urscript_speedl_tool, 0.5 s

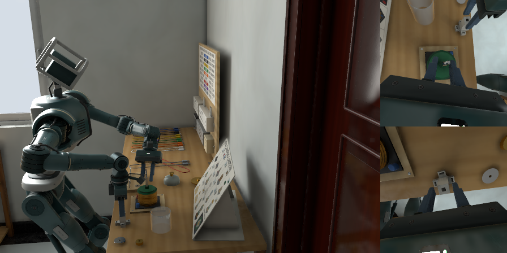R -278 744 1341, 0 100 0, 19 0 -98, 41. L -195 681 1504, -7 83 -56, -99 1 14, 27. Base. Camera 805, 0 29 96, 100 1 0

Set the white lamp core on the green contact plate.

speedl(in_tool([0.000, -0.001, 0.032, 0.00, 0.00, 0.00]), a=5) # right
rq_move(210) # right
speedl(in_tool([0.123, 0.005, -0.195, 0.00, 0.00, 0.00]), a=5) # left
rq_move(193) # left
set_base([0.000, 0.000, 0.000])
